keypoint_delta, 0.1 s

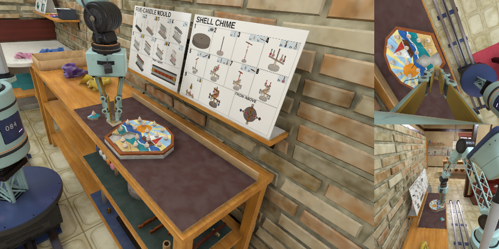R -253 409 792, -1 100 3, -99 0 -15, 15. Base. Camera 522, 3 48 88, 100 -7 0

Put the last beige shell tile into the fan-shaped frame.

R511519473486500490516500496 B500500500
